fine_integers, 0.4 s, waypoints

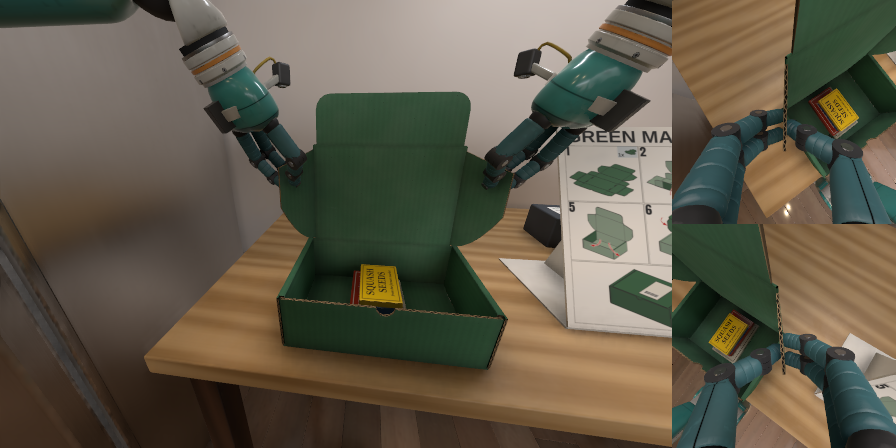R 550 -157 199, 40 32 -86, 60 -80 -2, 0, tips 0 -9 141, 12 5 144, -12 5 144. L 545 130 193, 40 -31 -86, -59 -81 2, 0, tips 0 8 141, 12 -6 144, -12 -6 144. Base. Head 8 23. Camera 199 13 271, 91 13 -39, 14 -99 0
55001,-15715,19890,-27193,-8890,-7333,0,0,-867,14099,1151,484,14365,-1151,532,14376,54547,13022,19335,27297,-8796,7353,0,0,790,14079,1152,-635,14394,-1151,-556,14391,0,0,0,1389,4009

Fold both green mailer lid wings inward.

53854,-12799,19500,-29996,-1153,-8445,0,0,1144,12924,1151,-1243,13415,-1152,-1273,13450,53408,10122,19145,30043,-987,8369,0,0,-1207,12871,1152,1032,13530,-1152,1396,13402,4,12,-1,1366,4007
